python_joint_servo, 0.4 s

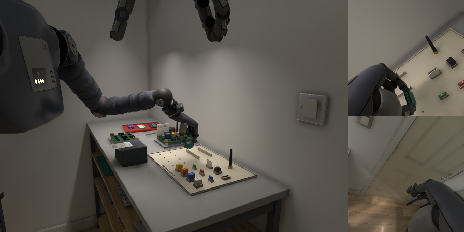R joints 118 73 -77 131 91 -95 58, 400 -270 453, 0 0 -100, 100 0 0, 96, tips 15 -12 123, 21 106 124, 4 106 125, -13 107 122, -28 104 102. L joints 12 46 -20 114 19 -81 53, 508 340 98, 0 0 -100, -92 -39 0, 9, tips 15 -30 124, 16 -64 125, 7 -45 63, -10 -43 56, -22 -42 50. Torso joints 819. Base. Camera 390 -574 414, 6 97 -21, 100 -6 0
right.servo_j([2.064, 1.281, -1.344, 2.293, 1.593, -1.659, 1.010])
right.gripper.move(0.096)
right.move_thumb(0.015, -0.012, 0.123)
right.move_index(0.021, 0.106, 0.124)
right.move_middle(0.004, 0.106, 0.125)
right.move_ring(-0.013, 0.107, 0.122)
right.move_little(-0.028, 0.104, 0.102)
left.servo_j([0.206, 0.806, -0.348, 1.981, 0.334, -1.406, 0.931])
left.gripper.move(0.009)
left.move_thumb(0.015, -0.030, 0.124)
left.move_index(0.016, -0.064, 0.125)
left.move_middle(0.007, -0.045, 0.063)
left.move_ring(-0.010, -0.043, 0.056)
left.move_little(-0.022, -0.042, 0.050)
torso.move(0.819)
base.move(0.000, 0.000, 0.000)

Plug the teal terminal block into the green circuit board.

right.servo_j([2.064, 1.282, -1.344, 2.294, 1.592, -1.660, 1.009])
left.servo_j([-0.233, 1.077, -0.013, 2.098, 0.507, -1.192, 0.964])
left.gripper.move(0.000)
left.move_thumb(0.020, -0.067, 0.107)
left.move_index(0.022, -0.027, 0.106)
